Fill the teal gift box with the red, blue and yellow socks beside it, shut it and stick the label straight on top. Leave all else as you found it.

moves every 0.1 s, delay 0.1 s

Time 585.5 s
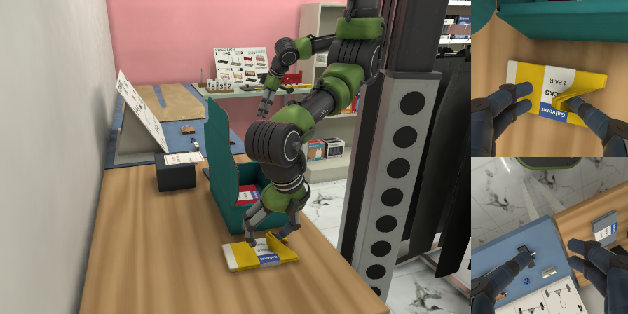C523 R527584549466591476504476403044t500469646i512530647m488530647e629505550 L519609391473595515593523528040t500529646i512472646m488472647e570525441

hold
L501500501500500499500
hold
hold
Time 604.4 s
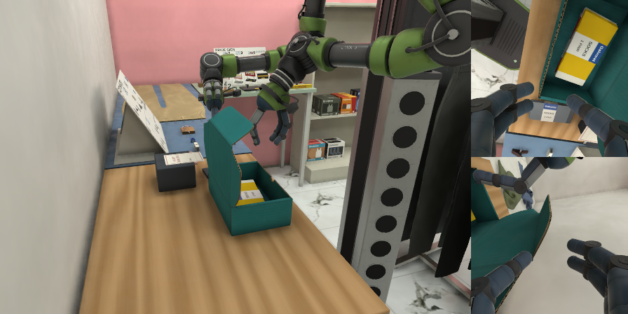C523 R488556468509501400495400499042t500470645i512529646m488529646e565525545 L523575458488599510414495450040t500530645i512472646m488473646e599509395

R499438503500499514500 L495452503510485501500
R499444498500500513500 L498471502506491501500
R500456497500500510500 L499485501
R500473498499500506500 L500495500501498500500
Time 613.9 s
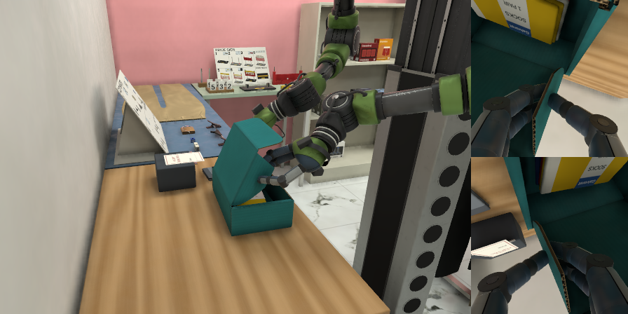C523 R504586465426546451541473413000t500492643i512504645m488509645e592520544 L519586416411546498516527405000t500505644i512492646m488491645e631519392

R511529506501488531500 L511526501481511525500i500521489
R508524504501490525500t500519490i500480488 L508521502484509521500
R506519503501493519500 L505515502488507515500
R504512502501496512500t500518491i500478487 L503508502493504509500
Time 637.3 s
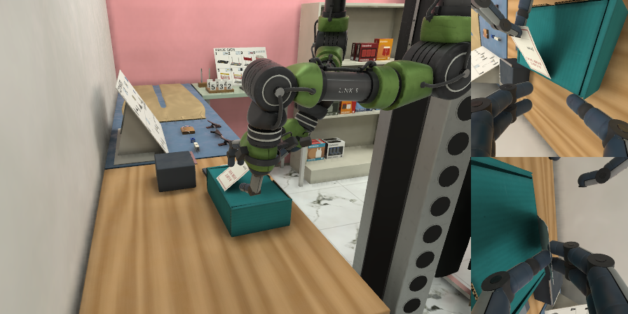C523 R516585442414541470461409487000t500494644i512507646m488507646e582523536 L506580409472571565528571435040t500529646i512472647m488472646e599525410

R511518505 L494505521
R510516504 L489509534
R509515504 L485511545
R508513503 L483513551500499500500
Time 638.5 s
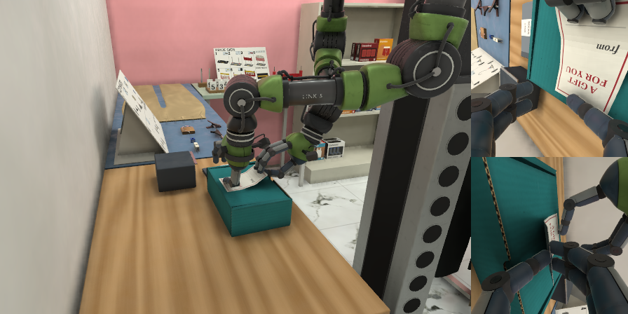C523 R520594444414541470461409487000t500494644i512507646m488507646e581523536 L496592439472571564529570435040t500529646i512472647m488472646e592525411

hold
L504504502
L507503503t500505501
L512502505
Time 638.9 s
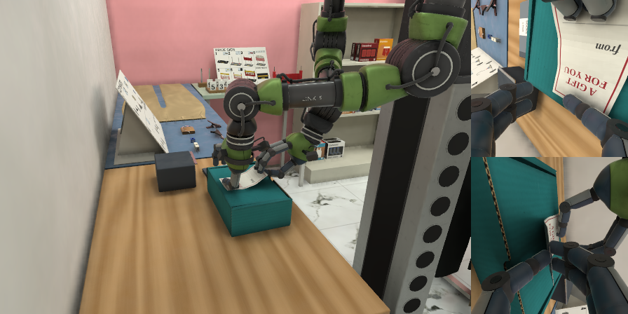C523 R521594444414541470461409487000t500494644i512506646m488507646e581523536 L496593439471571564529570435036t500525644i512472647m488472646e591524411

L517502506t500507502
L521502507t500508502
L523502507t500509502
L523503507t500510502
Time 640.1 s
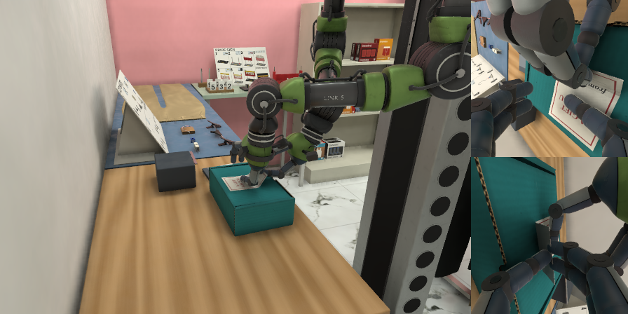C523 R521594444414541470461409487000t500494644i512506646m488507646e581523536 L507593443471571564528570435037t500526645i512472647m488472646e603525410

Lt500514502
R501499500500500500500t500505498i500494497m500494497 Lt500515502
R502498500501500499500t500501500i500499500m500499500 L504505500
R503497501502501496500t500498500i500502500m500502500 L504507500t500516502
R503496501504501491500t500497500i500503500m500503500 L505508500
R503496501505501486500t500497500i500504500m500504500
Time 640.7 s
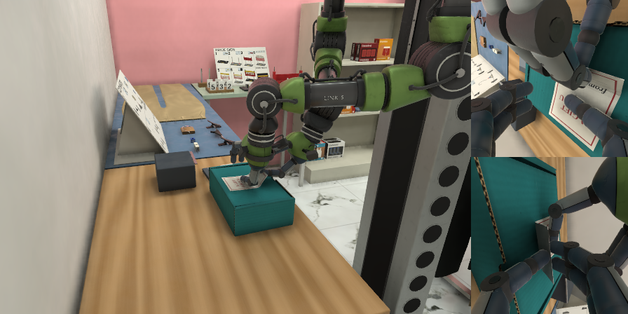C523 R521594444415544471458410486000t500491645i512507647m488508646e581523536 L507593443471571564528571435038t500527645i512472647m488472646e603525411

R502497501507500480500t500493500i500508500m500508500 Lt500518502
R502498500507500479500t500492500i500507500 L504507501
R503498501507500480500t500493499i500506500m500505500 Lt500519502
R506499502505500484500t500496499 Lt500520502
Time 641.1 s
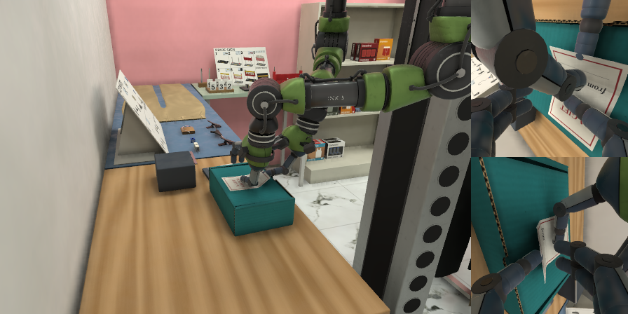C523 R522593444425562475441421481016t500482646i512515646m488515646e582524534 L507593443471571564528570435037t500526644i512472647m488472646e603525410

R510499503503500489500t500498499 Lt500521502
R517498506501500495500t500500499m500501500 Lt500522503
R523498508500500501500 Lt500522503
R526497510499500504500t500502499 Lt500524503
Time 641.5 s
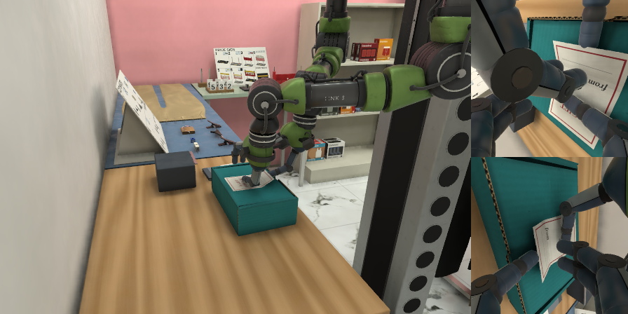C523 R524594445433570477433429478021t500478646i512517647m488517646e582524531 L508594443472571564529570435036t500525644i512472647m488472646e603525410

R525497509499500505500
R520496508498500504500t500502499 Lt500525503
Rt500502500 Lt500525503
Lt500526503
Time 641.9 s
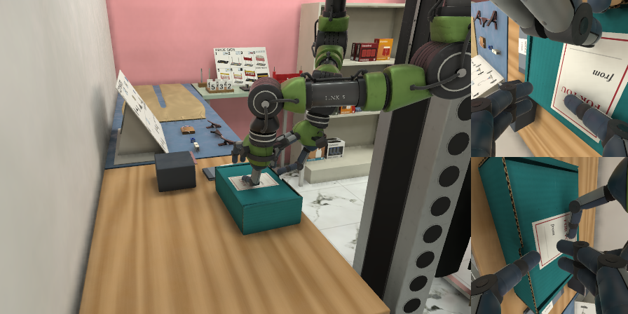C523 R531592447429566476437425480019t500481645i512517647m488517646e582523537 L508593444471571564529570435038t500527645i512472647m488472646e603525410

R500501500t500501501
R499501499 Lt500526502
hold
Lt500527502
hold
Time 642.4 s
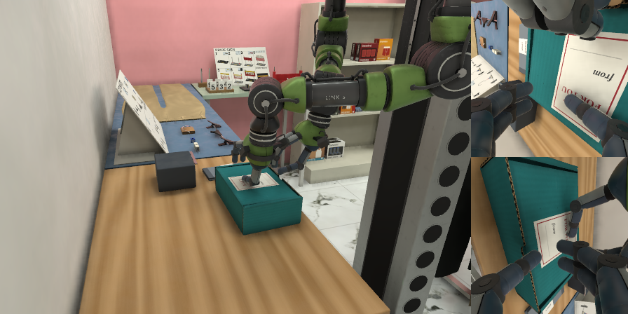C523 R532593448429566476437425480018t500482646i512517647m488517646e582523538 L508593444471571564528570435038t500527645i512472647m488472646e603525410

Lt500528502
R497501499
Lt500529502
R497501499501500500500
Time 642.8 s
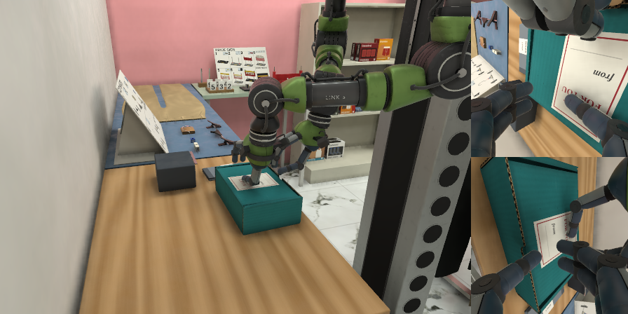C523 R532593447429566476437425480018t500482646i512517647m488517646e582523538 L508593444471571564528570435038t500527645i512472647m488472646e603525410

Lt500529501
Lt500529501
hold
Lt500530501
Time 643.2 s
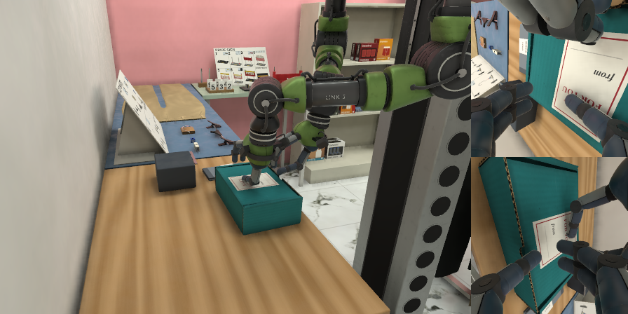C523 R531593447429566476437425479018t500482646i512517647m488517646e582523538 L508593444471571564528570435039t500528645i512472647m488472646e603525410

R503499504499498501500 L502508500
R507497511498496503500 L503507500
R514495521497494506500 L506506501t500531501
R520492529497492509500 L510505502
R522492531496491509500 L515505503t500530500
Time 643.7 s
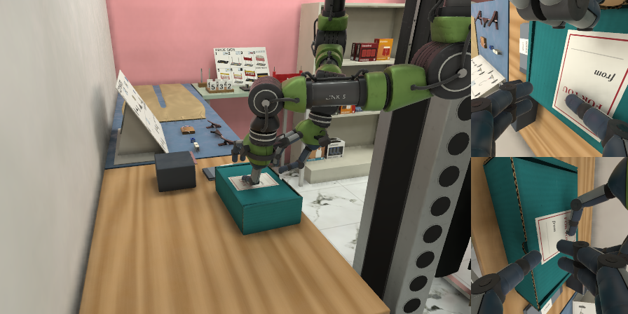C523 R533592450428564473440423479018t500482646i512517647m488517646e582522542 L508592444471571564528571435040t500529646i512472647m488472646e603525410

R520492528497491508500 L520506504
R514494520497494506500 L524507505
L525508506501499498500t500525499
L527509507t500523500
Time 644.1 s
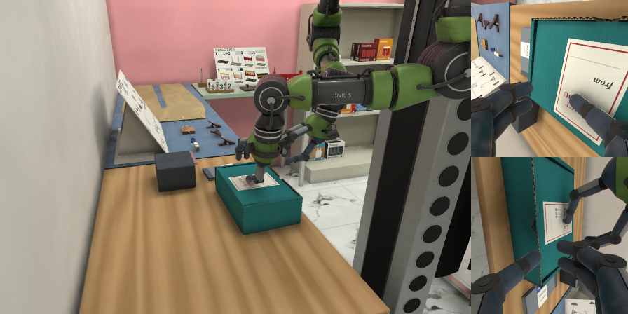C523 R539590459425556464449417476018t500482646i512517647m488517646e580517556 L511592445470571564527570435045t500534646i512472647m488472646e607525410

L527509507t500522500
L527509507t500520500
L527509508t500519500
L525509508t500518501
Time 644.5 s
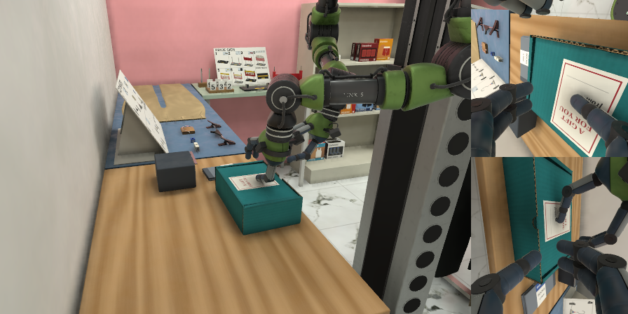C523 R540589460425554463451416477018t500482646i512517647m488517646e579516558 L517592447469571564528571435045t500534646i512472647m488472646e613524409

L521508506t500518501
L516508504t500517501
Lt500516501
L508507501
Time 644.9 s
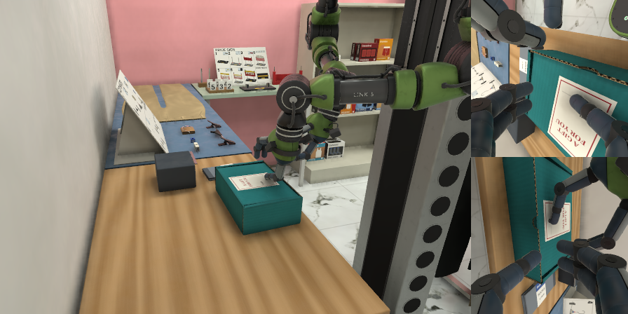C523 R540589460425554463451416477018t500482646i512517647m488517646e579516558 L523592449470571564528570435044t500533646i512472647m488472646e618524407

Lt500515502
Lt500514502
hold
Lt500514501
Lt500514501
R502500501 Lt500513501
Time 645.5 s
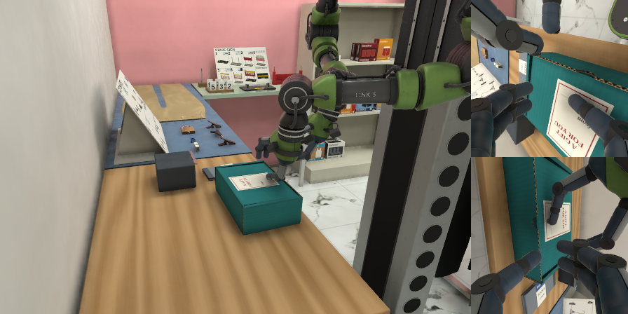C523 R540589460425554463451416477018t500482646i512517647m488517646e579516558 L524592449470571564528570435043t500532646i512472647m488472646e618524407

hold
R502500501 Lt500512501
hold
hold
R499496507500498500500t500494500i500506500m500506500 L504502501t500511502
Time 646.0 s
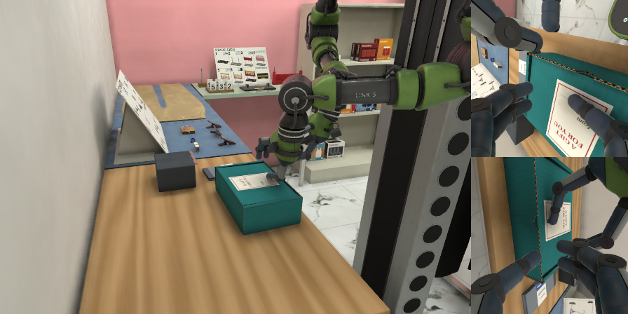C523 R540589460425554463451416477018t500482646i512517647m488517646e579516558 L524593449470571564528570435042t500531646i512472647m488472646e618524407

R498492515500496501500t500486500i500514500m500514500 L504497500
R494484530499492503500t500485500i500515500m500515500 L504489496
R492479540498489504500 L505481492t500509501
R492477543497488504500 L507477486t500505500
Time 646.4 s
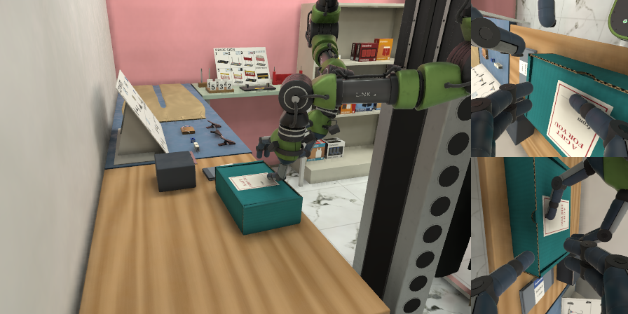C523 R540587464426554460452416475041t500470646i512528647m488528647e581514563 L524592449471571564529570435046t500535647i512472647m488472646e619524407

R493478540497489504500 L510476483t500494499
R494480535498490503500 L512477480t500490498
R495483530498492503500 L516476474t500491498
R496486525498493503500 L520472466
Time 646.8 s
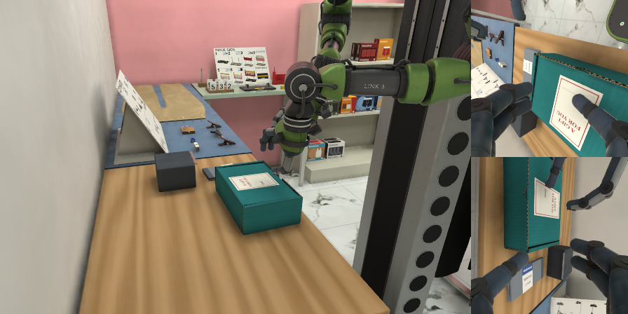C523 R537580477430550449459413472050t500466646i512533647m488533646e598504574 L527584444471571564529571435046t500535647i512472647m488472646e623523408

R497489519499495503500 L524469458
R498492511 L526467455t500499500
L525469458
L520475467
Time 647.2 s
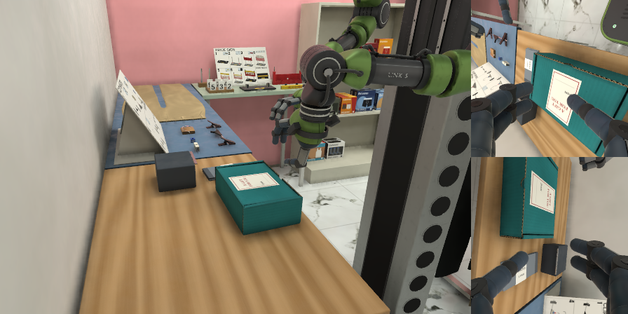C523 R536576484432548445463412470050t500466646i512533647m488533646e624498564 L534575432471571564529571436041t500530645i512472647m488472646e631521412

L514483477
L508491487
hold
hold
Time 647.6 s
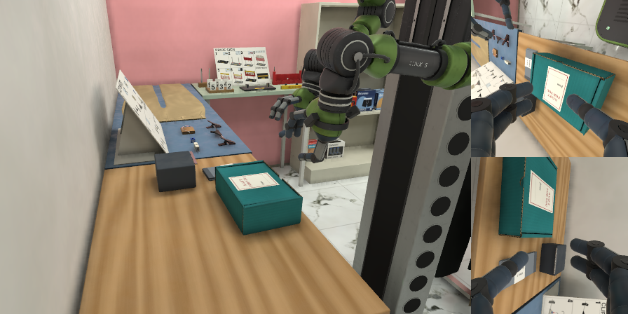C523 R536576484432547444463412470050t500466646i512533647m488533646e625498562 L539568423471571564529571436041t500530645i512472647m488472646e634519418

hold
hold
hold
hold
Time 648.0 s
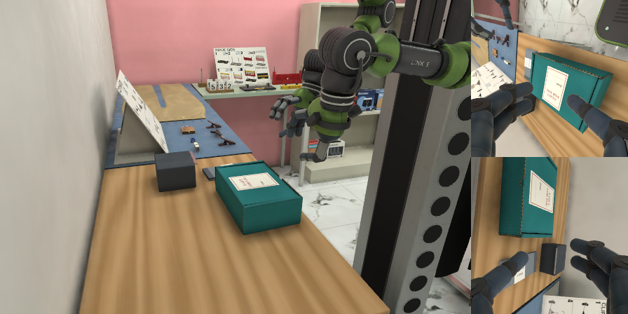C523 R536576484432547444463412470050t500466646i512533647m488533646e625498563 L540568423471571564529571436040t500530645i512472647m488472646e634519418

R499500500 L499500500
L498501500
hold
hold
hold
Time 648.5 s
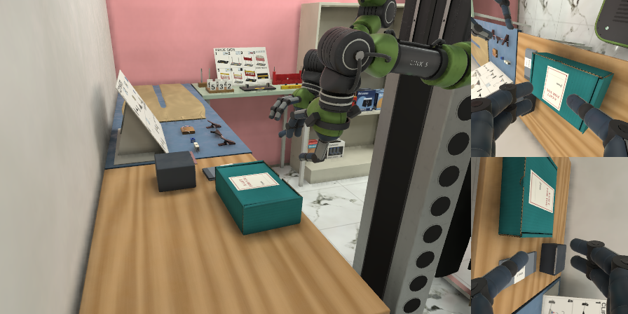C523 R536576484432547444463412470050t500466646i512533647m488533646e626498562 L539568423471571564529571436040t500530645i512472647m488472646e634519418

L500500499
hold
hold
hold
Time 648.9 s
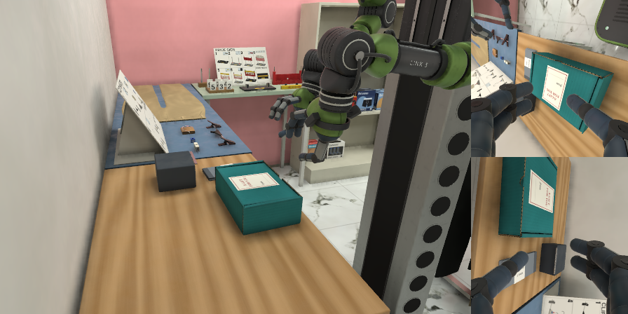C523 R536576484432547444463412470050t500466646i512533647m488533646e626498562 L539568423471571564529571436040t500530645i512472647m488472646e634519418

hold
hold
hold
hold
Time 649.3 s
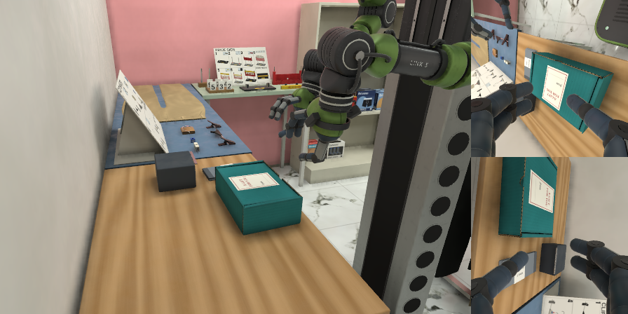C523 R536576484432547444463412470050t500466646i512533647m488533646e626498562 L539568422471571564529571436040t500530645i512472647m488472646e634519418

done
